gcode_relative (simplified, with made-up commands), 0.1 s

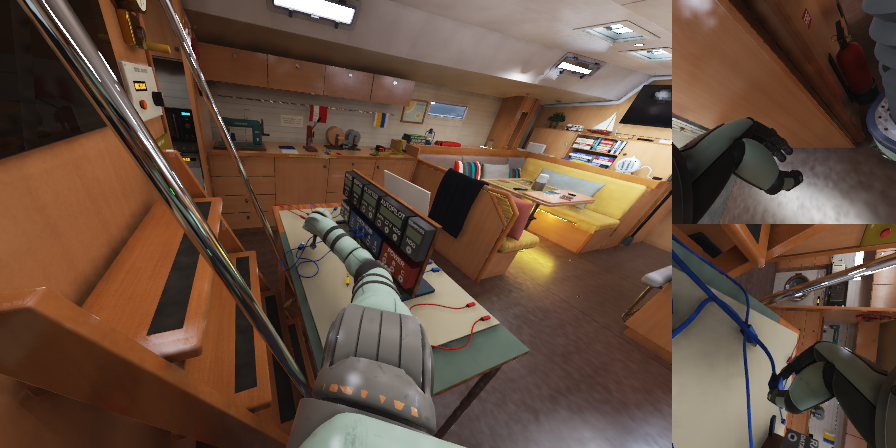R 309 -853 906, -26 -62 -74, 93 -38 -1, 3, tips 13 28 104, 15 51 106, 5 38 53. L 135 340 509, 0 -1 -100, -98 17 0, 22, tips 12 -22 104, 18 -57 105, 4 -57 105. Base. Head -75 27. Camera 76 -90 1405, 17 -86 -49, -96 -26 11

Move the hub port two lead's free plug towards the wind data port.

T1 G91 G1 X1.5 Y-0.9 Z-5.9 A-0.1 B0.0 C0.4 S0.0
T2 G91 G1 X0.0 Y0.0 Z0.0 A0.0 B0.0 C0.0 S22.9
